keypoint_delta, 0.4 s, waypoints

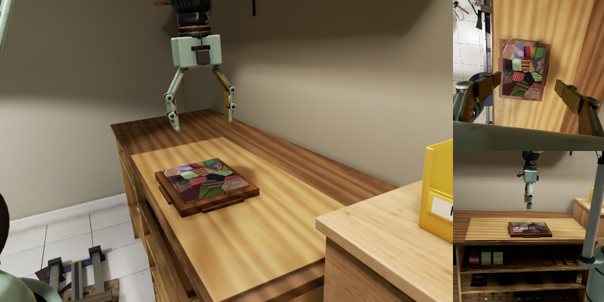R -85 227 910, 0 100 0, 92 0 39, 150. Base. Camera 1230, -2 33 94, 100 7 0

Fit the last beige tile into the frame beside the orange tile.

done
